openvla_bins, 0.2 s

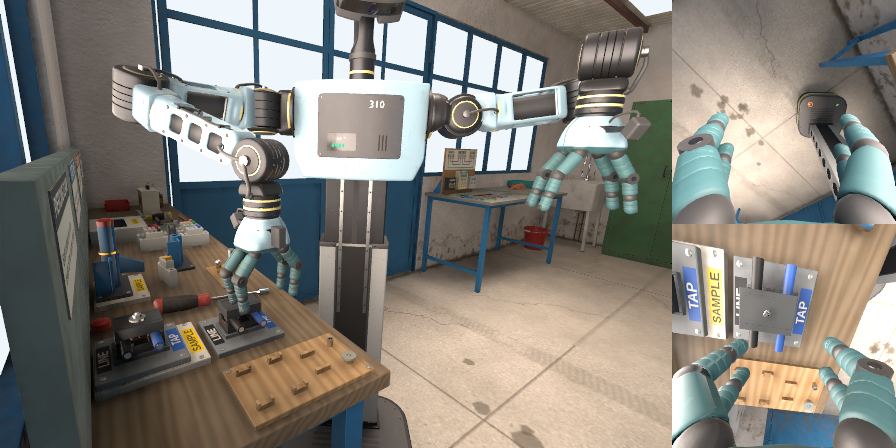R -122 117 562, -3 97 22, 70 -14 70, 77, tips 18 -44 129, 19 49 132, -19 48 131, -19 -48 131. L 399 -35 543, -3 97 22, -100 -4 4, 112, tips 19 66 131, 19 -66 131, -19 -66 131, -19 66 131. Base. Camera 327, 3 -97 -22

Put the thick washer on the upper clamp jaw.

163 132 113 129 83 118 121 128 137 119 128 123 121 128 121 119 128 135 119 128 128 128 128 128 128 255 128 128 128 128 128 128 128 128 128 128 128 128 128 128 128
